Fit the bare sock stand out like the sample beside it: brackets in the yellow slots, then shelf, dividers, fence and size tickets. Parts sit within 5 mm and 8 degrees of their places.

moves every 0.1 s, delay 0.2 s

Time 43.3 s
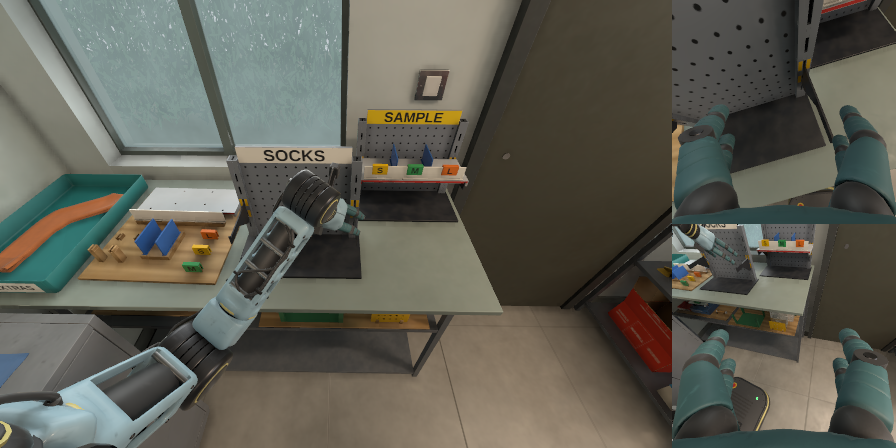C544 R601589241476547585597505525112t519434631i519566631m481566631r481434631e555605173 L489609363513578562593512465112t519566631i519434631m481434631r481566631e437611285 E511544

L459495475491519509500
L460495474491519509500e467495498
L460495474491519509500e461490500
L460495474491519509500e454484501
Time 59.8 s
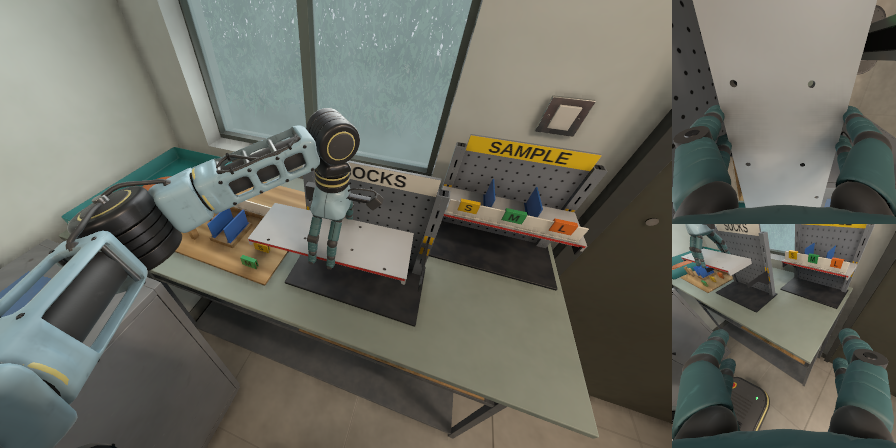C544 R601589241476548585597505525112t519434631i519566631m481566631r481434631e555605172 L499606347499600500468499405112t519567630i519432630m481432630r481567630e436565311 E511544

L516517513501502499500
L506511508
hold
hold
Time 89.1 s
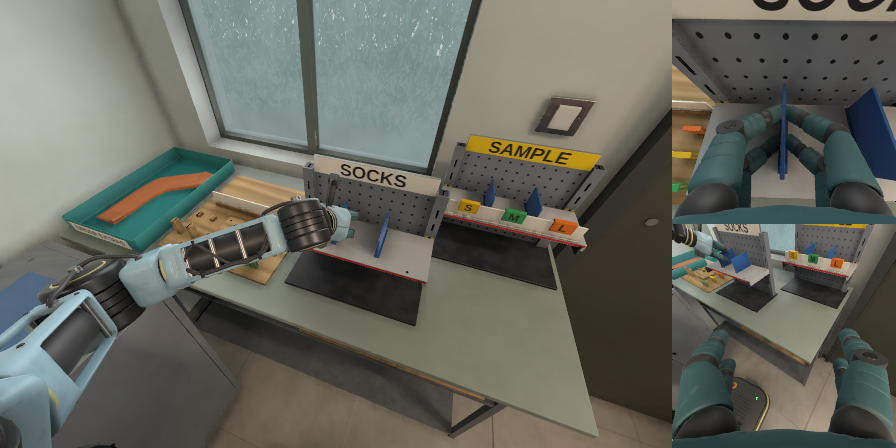C544 R601588241476548585597505525112t519434631i519566631m481566631r481434631e555605173 L498609361525563573594501467000t518506630i519493630m481493630r481506630e413588298 E511544

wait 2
Lt500490496i500517491m500516492r500484492
Lt499500500i500500501m500501500r500501500
Lt500502500i500498500m500498500r500502500
Lt500504500i500496500m500496500r500504500
Lt500507500i500492499m500493500r500508500
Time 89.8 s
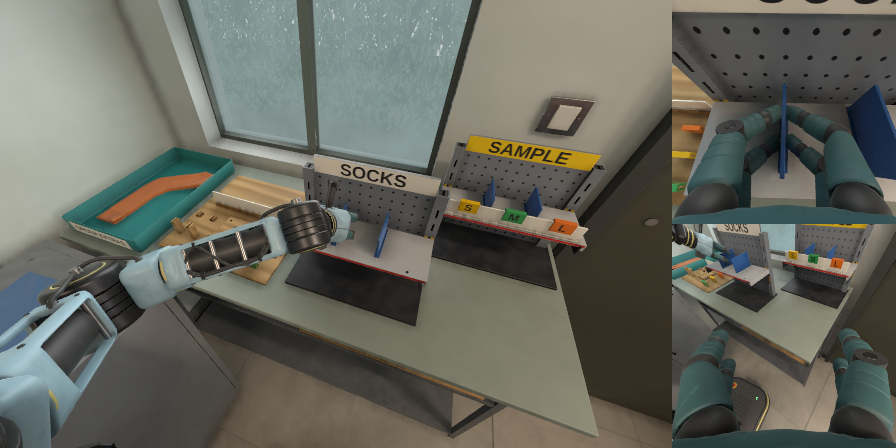C544 R601588241476548585597505525112t519434631i519566631m481566631r481434631e555605173 L498609361525563573594501467001t518509630i519491631m481491630r481509631e413588298 E511544

Lt500508500i500492499m500492500r500508500
Lt500505500i500495500m500495500
hold
L499495497t500501501m500500501
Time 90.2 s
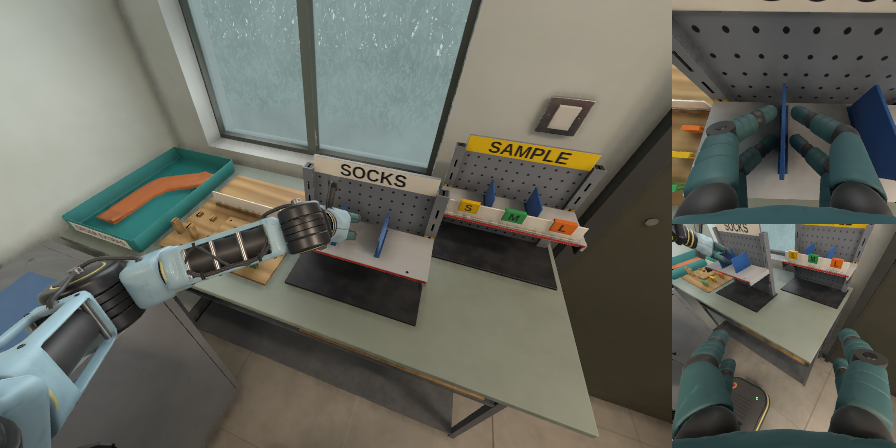C544 R601588241476548585597505525112t519434631i519566631m481566631r481434631e555605173 L498609361525563573594501467016t518516630i519484630m481484630r481516631e413588298 E511544

L498488495m500500501
L496478491e496491503
L495469488e496487505
L489464486499503500500
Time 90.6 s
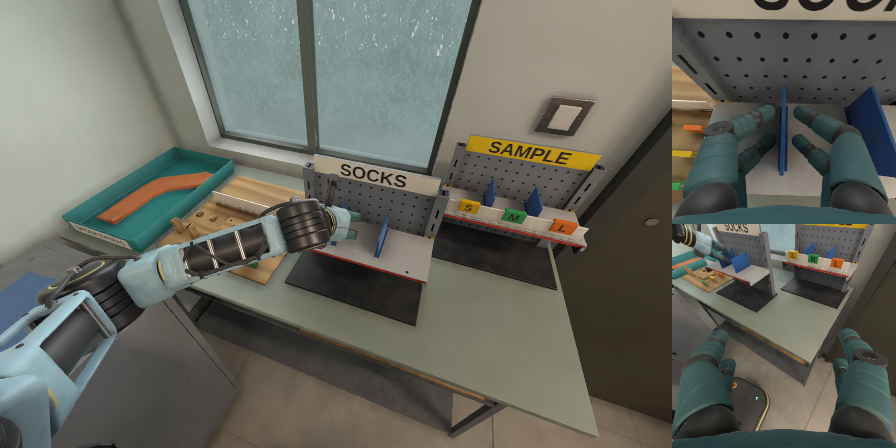C544 R601588241476548585597505525112t519434631i519566631m481566631r481434631e555605173 L497606360525563573594501467018t518517631i519483631m481483631r481517631e412587298 E511544

L479463487499508501500
L468469491498513503500
L461478496498517504500
L458488499497520504500
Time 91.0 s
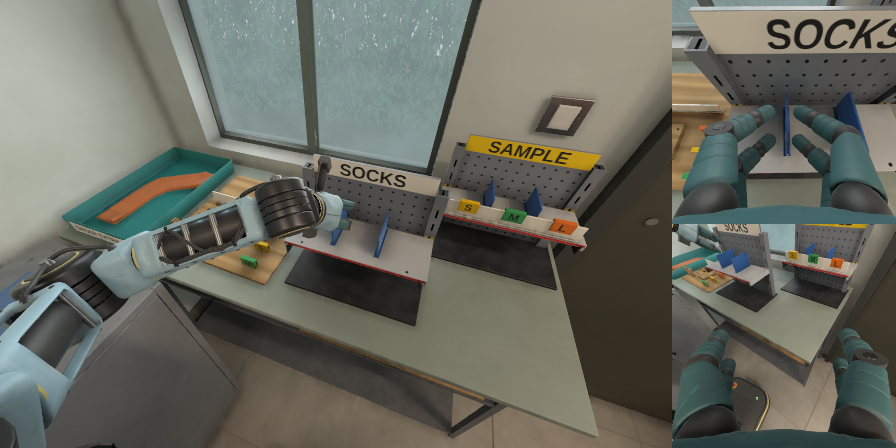C544 R601588241476547585597505525112t519434631i519566631m481566631r481434631e555605173 L491594356529565570592502460018t518517631i519483631m481483631r481517631e405581297 E511544

L457496501497521504500
L458502501497521504500
L458507501497521503500
L459511502497521503500
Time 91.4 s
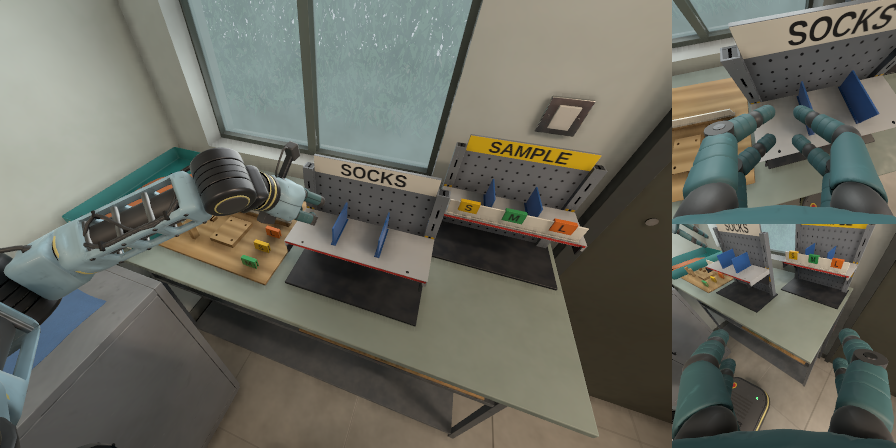C544 R601588241476547585597505525112t519434631i519566631m481566631r481434631e555605173 L478592356542569559579504439018t518517631i519483631m481483631r481517631e390574288 E511544

L458514502497521504500
L459517502498520504500
L462519502498520504500
L468518501498517503500
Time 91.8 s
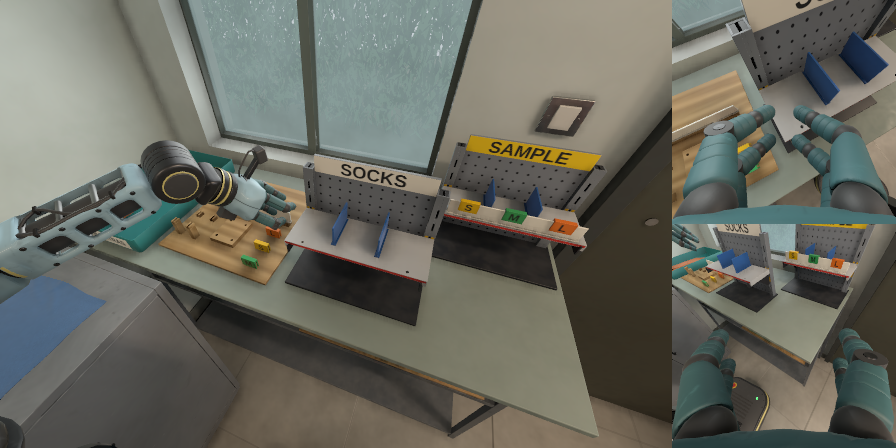C544 R601588241476547585597505525112t519434631i519566631m481566631r481434631e555605173 L463596356552573545561505421018t518517631i519483631m481483631r481517631e382569278 E511544

L475514501498513502500
L484509500499509502500
hold
hold
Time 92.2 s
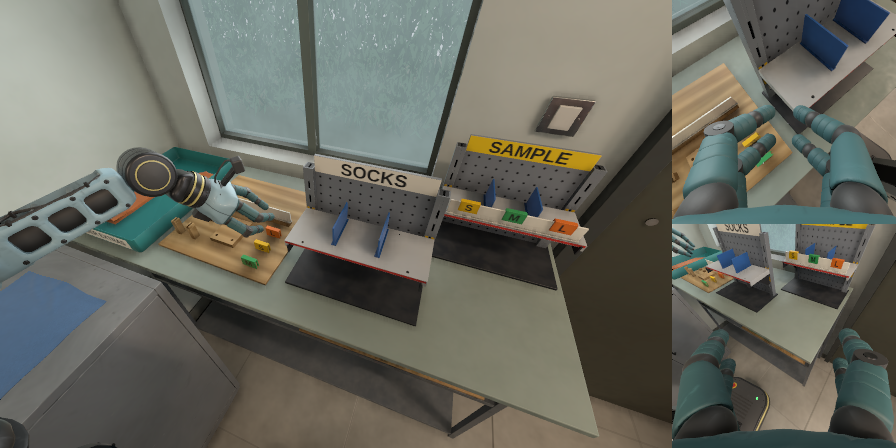C544 R601588241476548585597505525112t519434631i519566631m481566631r481434631e555605173 L454602356557575534547505412018t518517631i519483631m481483631r481517631e380568275 E511544

hold
hold
L500500499
B500501499
B502506495
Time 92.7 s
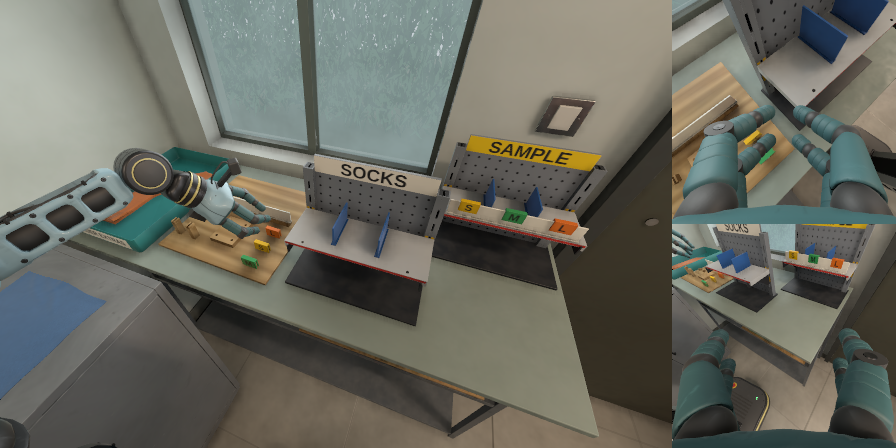C544 R601588241476548585597505525112t519434631i519566631m481566631r481434631e555605173 L453602356557575533545505411018t518517631i519483631m481483631r481517631e380568275 E511544

B507517485
B512530474
B517541465
L494503504499500499500 B520549458
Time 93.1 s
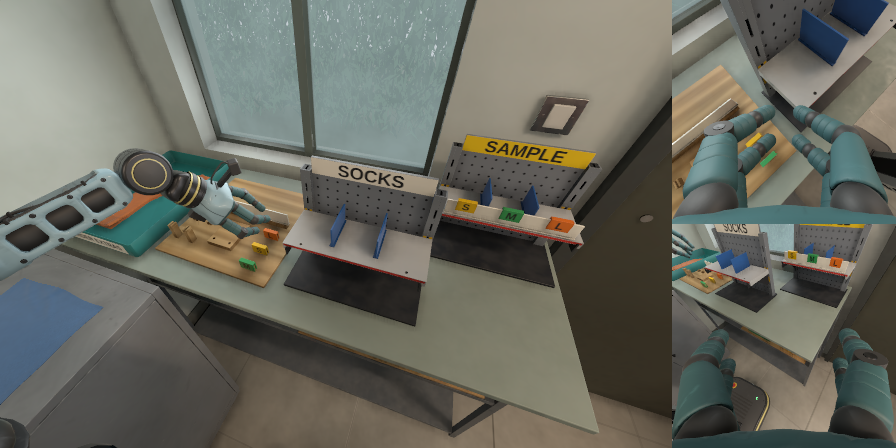C543 R601589241476547585597505525112t519434631i519566631m481566631r481434631e553605174 L452602357556575533545506411018t518517631i519483631m481483631r481517631e377568276 E511544

B523556452
B525559448
B526559448
B525557450
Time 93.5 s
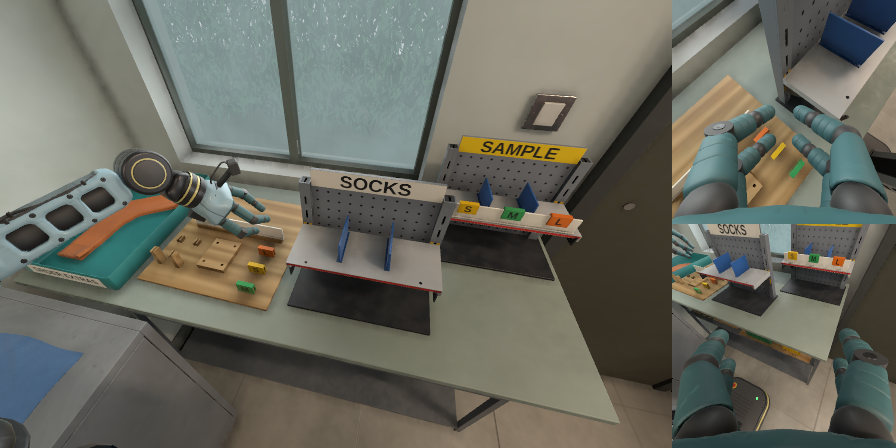C544 R601588241476547585597505525112t519434631i519566631m481566631r481434631e556605173 L453602356557575533545505411018t518517631i519483631m481483631r481517631e380568275 E511544

B523553454
B519546460
B515536468
B510524478
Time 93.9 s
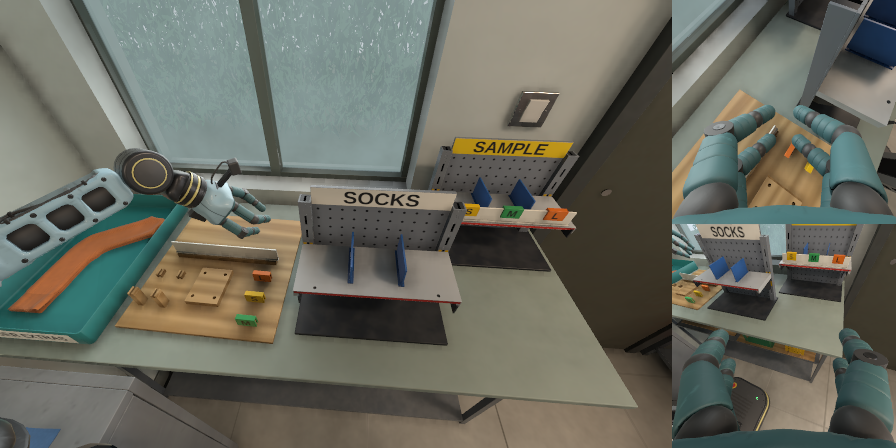C544 R602588241476548585597504525112t519434631i519566631m481566631r481434631e556605172 L454603356557575532545504411018t518517631i519483631m481483631r481517631e381568274 E511544

B505512489
hold
hold
hold
